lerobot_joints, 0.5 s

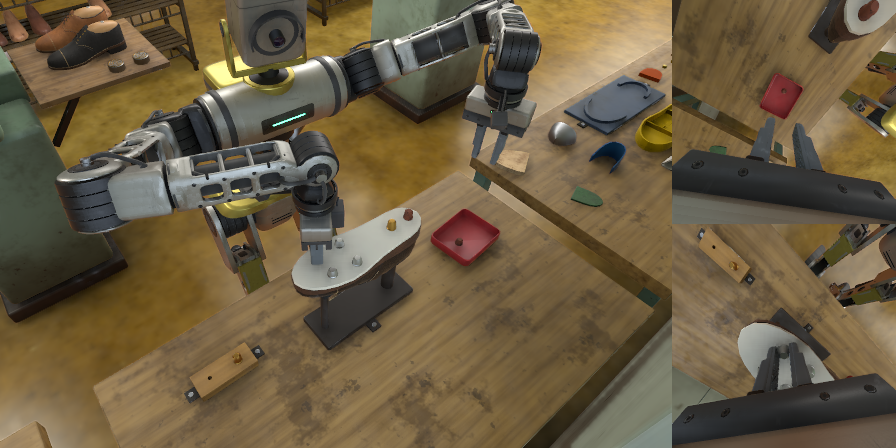R joints 119 34 -98 109 115 -90 13, 377 -102 222, 0 0 -100, -87 50 0, 16. L joints 132 58 -106 105 -64 103 -19, 387 276 278, 1 0 -100, -91 -42 -1, 26. Torso joints 407. Base. Camera 820 -358 862, -56 37 -74, 55 83 1
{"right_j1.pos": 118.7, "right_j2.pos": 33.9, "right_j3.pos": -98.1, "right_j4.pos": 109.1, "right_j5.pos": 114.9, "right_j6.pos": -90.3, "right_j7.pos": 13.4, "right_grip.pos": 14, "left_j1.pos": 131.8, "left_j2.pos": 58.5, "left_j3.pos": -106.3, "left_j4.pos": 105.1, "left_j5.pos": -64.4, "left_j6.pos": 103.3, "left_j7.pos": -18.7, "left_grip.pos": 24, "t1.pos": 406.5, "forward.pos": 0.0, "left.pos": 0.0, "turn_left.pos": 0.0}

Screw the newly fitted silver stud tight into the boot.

{"right_j1.pos": 125.7, "right_j2.pos": 32.7, "right_j3.pos": -106.6, "right_j4.pos": 109.3, "right_j5.pos": 119.2, "right_j6.pos": -84.3, "right_j7.pos": 75.8, "right_grip.pos": 0, "left_j1.pos": 131.8, "left_j2.pos": 58.5, "left_j3.pos": -106.3, "left_j4.pos": 105.2, "left_j5.pos": -64.4, "left_j6.pos": 103.2, "left_j7.pos": -18.7, "left_grip.pos": 24, "t1.pos": 407.1, "forward.pos": 0.1, "left.pos": 0.0, "turn_left.pos": 0.0}
